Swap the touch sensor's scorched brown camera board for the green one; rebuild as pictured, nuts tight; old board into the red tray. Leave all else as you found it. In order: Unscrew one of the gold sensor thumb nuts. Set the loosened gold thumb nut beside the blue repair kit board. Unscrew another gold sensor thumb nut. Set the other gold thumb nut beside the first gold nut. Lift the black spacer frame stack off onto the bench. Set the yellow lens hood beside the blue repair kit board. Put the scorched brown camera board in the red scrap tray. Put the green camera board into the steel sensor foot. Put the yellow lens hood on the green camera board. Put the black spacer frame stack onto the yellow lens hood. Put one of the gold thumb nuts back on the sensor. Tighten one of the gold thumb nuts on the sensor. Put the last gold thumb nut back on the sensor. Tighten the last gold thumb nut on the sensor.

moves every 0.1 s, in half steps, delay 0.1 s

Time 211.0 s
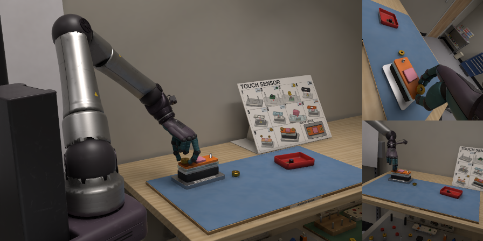C515 R502619568500600500597500475028t515525624i523567625m506569625r490542556l478541551e430513517

R497500497501362498500
R495500496501366498500r500500502l501500502
R497498495501392498500r500500502
R497498497503422500500r500500503
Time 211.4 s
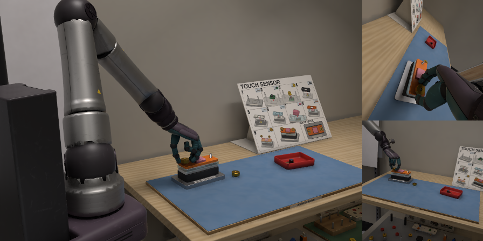C515 R502620568500600499591501542030t515524624i523569625m507569625r490542559l478541554e437506507

R497498497503444500500r500500503l500500502
R498498499500454500500t500499500r500500502l500500502
R500498497500458500500r500500502
R501496496500460500500r500500502l500500502
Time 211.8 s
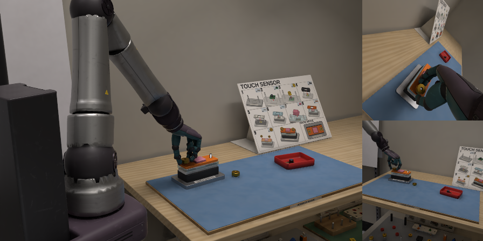C515 R501620568500600499571500571030t515524624i523569625m507569625r490542563l478541556e448502500

R501498496502460501500r500500502
R500496497503462500500t501500501e579496459
R500498497503462500500r500499501e579500459
R500498497502464501500r500499501l501499501
